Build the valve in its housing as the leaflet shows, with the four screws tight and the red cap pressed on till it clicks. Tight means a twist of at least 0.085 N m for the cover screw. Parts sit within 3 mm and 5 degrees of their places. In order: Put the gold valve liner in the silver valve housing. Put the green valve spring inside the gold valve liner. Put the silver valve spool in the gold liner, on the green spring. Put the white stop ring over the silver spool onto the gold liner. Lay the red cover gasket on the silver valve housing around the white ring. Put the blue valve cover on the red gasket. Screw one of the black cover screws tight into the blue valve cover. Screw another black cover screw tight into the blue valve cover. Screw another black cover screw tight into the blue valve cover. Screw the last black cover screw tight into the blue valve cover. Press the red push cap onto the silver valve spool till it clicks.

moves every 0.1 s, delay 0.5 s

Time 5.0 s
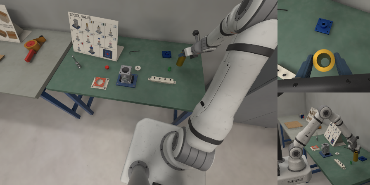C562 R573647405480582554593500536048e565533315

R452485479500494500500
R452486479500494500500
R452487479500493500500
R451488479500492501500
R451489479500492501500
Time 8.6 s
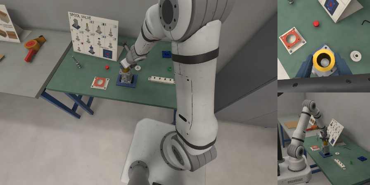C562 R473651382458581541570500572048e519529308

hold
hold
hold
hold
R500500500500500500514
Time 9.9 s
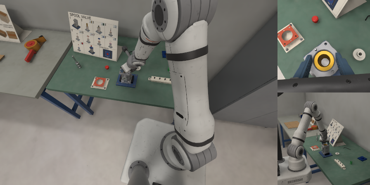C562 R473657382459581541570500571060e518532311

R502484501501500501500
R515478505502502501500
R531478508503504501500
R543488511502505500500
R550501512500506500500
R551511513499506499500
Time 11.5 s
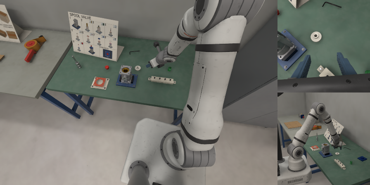C562 R521659393466582547581499559060e540531316

R545521511500504499500
R534515508500504500500
R521510505501503500500
R510504502
hold
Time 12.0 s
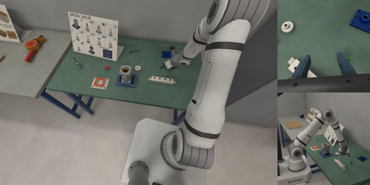C562 R550672400470582548585500552060e558543327

R500500500
hold
hold
hold
R499505504499500500486
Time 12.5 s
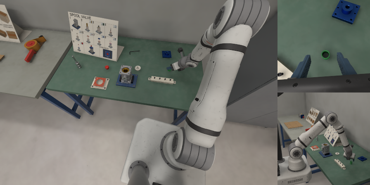C562 R561677403472582550588500548060e565548330

R499510509
R498513510500500500500
R497512508
R497507505
hold
hold
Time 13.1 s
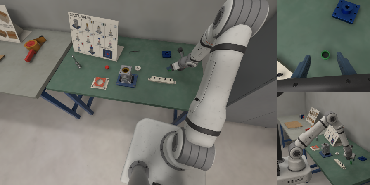C562 R561678404472582549587500548056e564550332

hold
hold
R500500500500500500460
R500500500500500500460
R500500500500500500460
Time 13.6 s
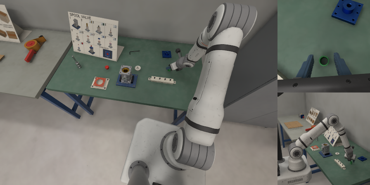C562 R560682407472582550588500548046e564553334

R500500499500500500461
hold
hold
R500498500
R500491500
R498482500
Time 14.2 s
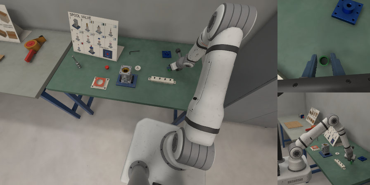C562 R560682407472582550588500548023e564553334

R490470497500498500500
R480462493500497500500
R470461489500495500500
R463466486500493500500
R458471484500492500500
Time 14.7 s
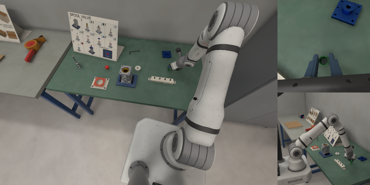C562 R559679407472582550588500548023e563550333

R456474483500492500500
R454476483500492501500
R454478483500491501500
R453481483499490500500
R452482482499490500500
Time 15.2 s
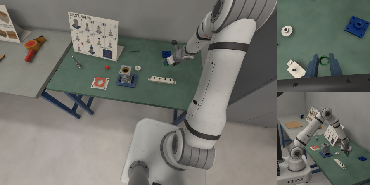C562 R543660401468582547582500557023e553536321

R452483482500490500500
R452485481500490501500
R451487481500490501500
R451489482500489500500
R451492482500489500500
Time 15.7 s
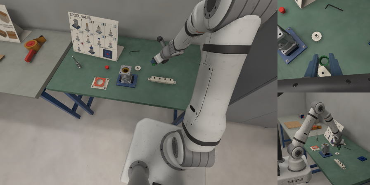C562 R517649391461583540572500570023e541527310

R454497482500490501500
R467503487500493501500
R481507493500496500500
R493505497500498500500
R498502499
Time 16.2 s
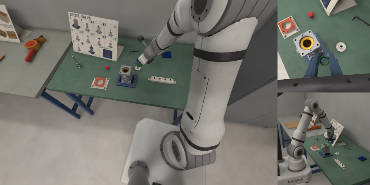C562 R490642381454583532557500582023e531524303

hold
hold
R494499504
R487500508
R483505510
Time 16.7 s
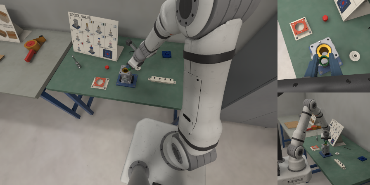C562 R480644377451582529550500586023e527525304

R483510511
R489515507
R496519502
R500517500
R501512499
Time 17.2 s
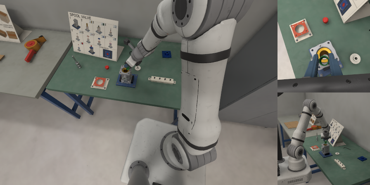C562 R475645380451582529550500586023e525526306

R501510499
R500508500
R500506500
R500504500
hold
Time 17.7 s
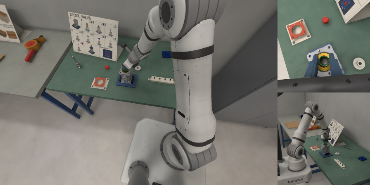C562 R473653382451582529550500586023e521531312

hold
hold
R500500499500500500514
R500500499500500500512
hold
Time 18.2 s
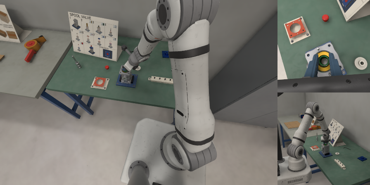C562 R473656382451582529551500586023e520533314

R500499500
hold
hold
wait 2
R500492500
R497485501501500501500
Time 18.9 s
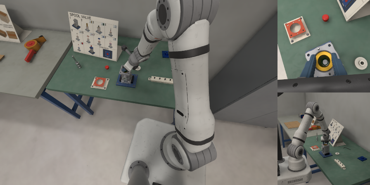C562 R473656382451582529551500586035e520533314

R482482505503499501500
R465484510504498502500
R454490513504498503500
R452495513503499503500
R451498514503500503500
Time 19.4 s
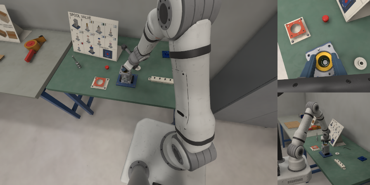C562 R472653382451582529551500586035e521531312

R450500514503501503500
R450502514503503504500
R450502514502503504500
R450503514502503504500
R450503515503504505500
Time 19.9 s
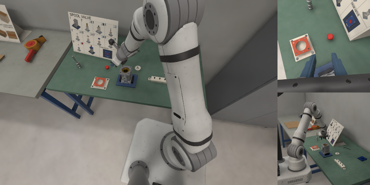C562 R449648388446578533549496587035e511535313

R450503515503504506500
R450503515502504506500
R450504515502503506500
R450504514503503506500
R451504514503503507500
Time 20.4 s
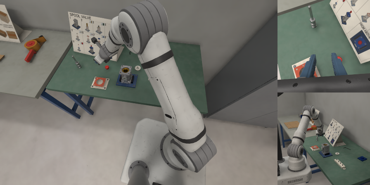C562 R422650396443572539554497584035e497546317

R454503514504502507500
R465503511503501505500
R478501508502500503500
R489499505
R496499502501500501500
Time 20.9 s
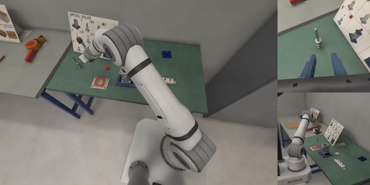C562 R395652403438564545559500581035e483562320

hold
hold
hold
R495504503
R490508506
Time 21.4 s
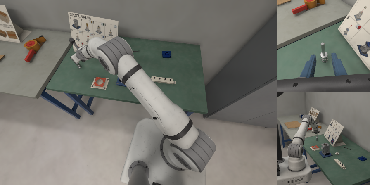C562 R384653406435559548559500581035e478571321

R485513509
R482514512
R481515513500500501500
R481515513
R484513511
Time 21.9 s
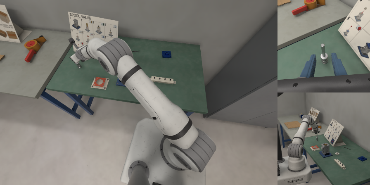C562 R382655407435559548559500581035e477575322

R488510509
R494505505
hold
hold
hold
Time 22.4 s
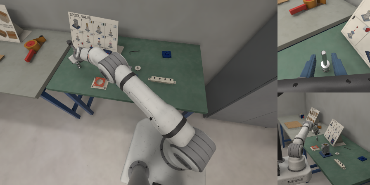C562 R373663413435559548559500581035e472594325

R500500500500500500465
hold
hold
hold
hold
hold
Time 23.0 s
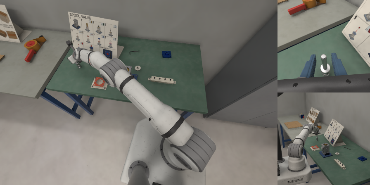C562 R371664415434558548559500581035e472598325

R500498500
R500492500
R501482500
R507468497500499500500
R515459494
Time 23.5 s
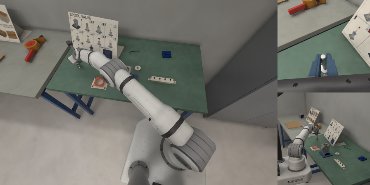C562 R371664415434558548559500581011e472599325

R524458491500498500500
R531464488
R536470486500498500500
R539474485
R542478484499498499500
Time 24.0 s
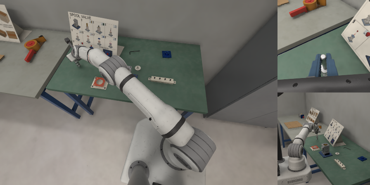C562 R373654414434558547558500581011e474585324

R544481482499498499500
R547483482500498500500
R548484481500497500500
R548486481
R548488482499498500500
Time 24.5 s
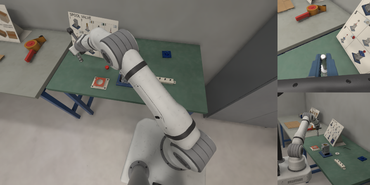C562 R391637407432558546556500583011e487557319

R548489481500498500500
R548490481500498499500
R548491481
R548493482499499500500
R549494482
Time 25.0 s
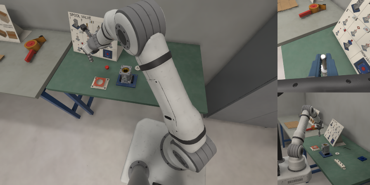C562 R416628398431558543553500585011e503538311

R549495482
R549496481
R549497481500501500500
R549499482500502500500
R549501482500502500500
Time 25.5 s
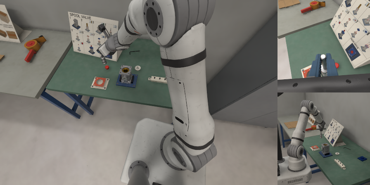C562 R440624389430558541551500586011e515528304

R548503483500503500500
R545506484499504500500
R532509488499503499500
R519510494500502499500
R508507498
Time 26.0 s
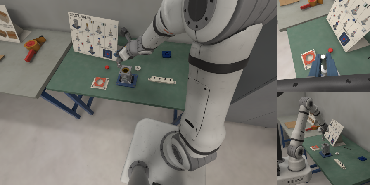C562 R469622378431558543553500585011e531519293

hold
hold
hold
R494500504
R487500509
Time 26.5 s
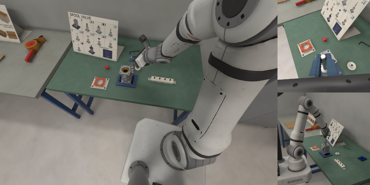C562 R486625372434559546557500582011e536517290

R481500514
R477499517
R476501517
R477504516
R486513510
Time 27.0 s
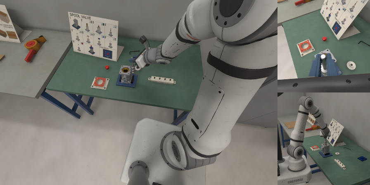C562 R484626374434559546557500582011e535518292

R495521504
R499519500
R500514499
R500515499
R501520499
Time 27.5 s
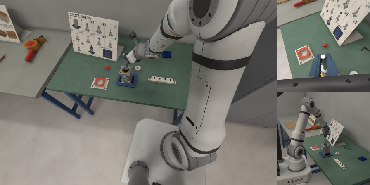C562 R473629382434559546557500582011e529522299

R501526500
R501527500
R500521499
R500513499
R500506499
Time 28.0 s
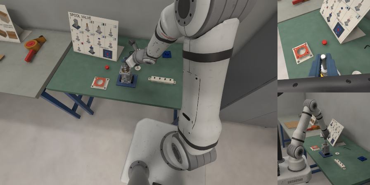C562 R472639382434559546557500582011e526527307

R500503500
hold
hold
hold
R501500499500500500514
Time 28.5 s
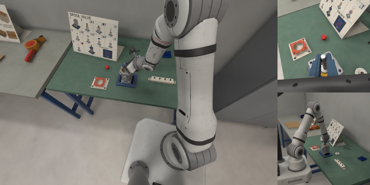C562 R472649382434559546557500582011e524532314

R500500500500500500512
hold
R500499500
hold
hold
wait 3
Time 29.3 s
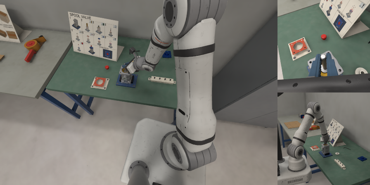C562 R472649382434559546557500582011e524532315

hold
R500492500500500500520
R501483501
R505470505502500500500
R510465512503500500500
R520480524502500499500
R528502533500500497500
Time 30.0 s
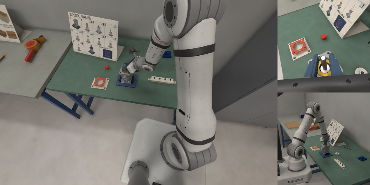C562 R473648382434559546557500582023e524532314

R530520536497500495500
R529529532496498493500
R526536526495497492500
R522542523494496492500
R518546519494495492500
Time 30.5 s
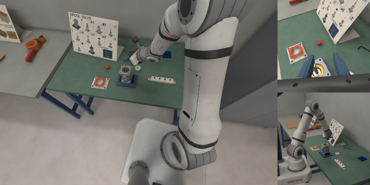C562 R481638392435559548557497582043e530528311

R516548514494495491500
R511549509494495492500
R507547505495495493500
R505536502496497495500
R502523500497498497500
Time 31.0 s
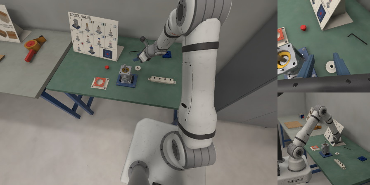C562 R494658406441572537551497586043e534543328

R501510499
R500503500
hold
hold
R496505502
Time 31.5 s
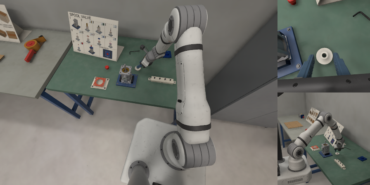C562 R498680409447581526544500590043e534557340

R492510504
R491513504
R492512504
R495507502
hold
hold
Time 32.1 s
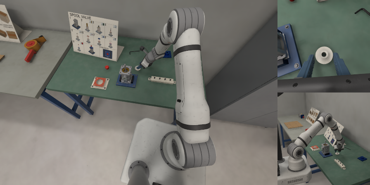C562 R496682409448581526544500590043e533560341

hold
R500500500500500500460
R500500500500500500460
R500500500500500500460
R500500500500500500462
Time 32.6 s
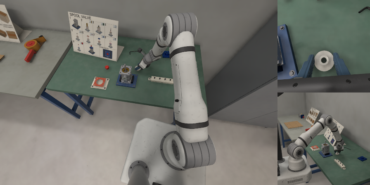C562 R494686411448581525544500590043e531563343

hold
hold
R500498500
R500492500
R500484499
R500470499500501500500
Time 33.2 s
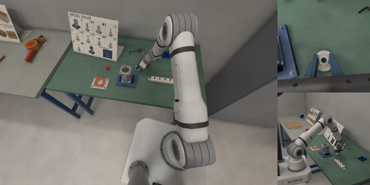C562 R494686411448581525544500590021e531563343

R499459498500502500500
R498452495500503500500
R498451492500504500500
R497452488500504500500
R495454483500503500500
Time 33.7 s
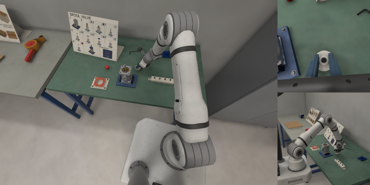C562 R494682410448581526544500590021e532558340

R493457477500502500500
R492461472500502500500
R491467465
R489474460
R488483457499498500500
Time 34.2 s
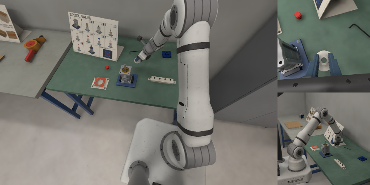C562 R493659407449581529550500587021e532543328

R488491458
R491497467500498500500
R494500479500498500500
R497501490
R499501497
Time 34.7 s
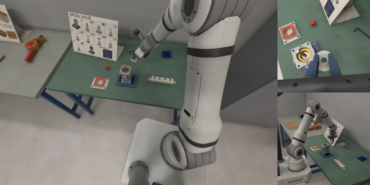C562 R488638388450581531552500585021e531524305

hold
hold
R493500504
R485500508
R479501512
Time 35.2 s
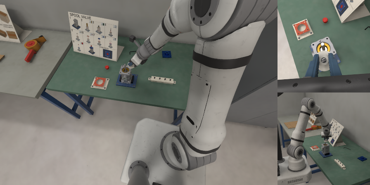C562 R484637375449581529550500587021e531521298

R477501513
R482506510
R489511506
R496513503
R499514501
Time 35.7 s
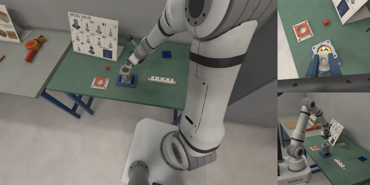C562 R478637378449581529550500587021e528523301

R500521499
R500527499
R500525500
R500519500
R500513500
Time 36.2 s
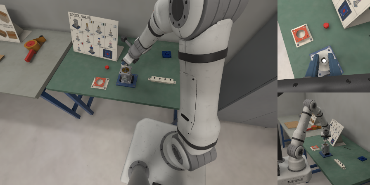C562 R473643381449581529550500587021e524527306

R500508500
R500505500
R500503500
R500502500
hold
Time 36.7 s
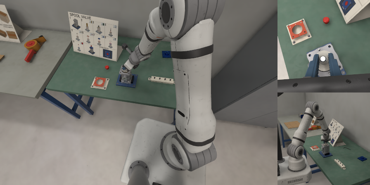C562 R473655381449581529550500587021e521532314

hold
hold
R500499500500500500515
R500499500500500500511
hold
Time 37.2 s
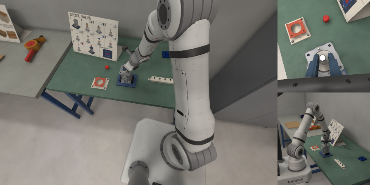C562 R473656382449581529550500587021e521533315

hold
hold
hold
hold
hold
R500492500500500500540
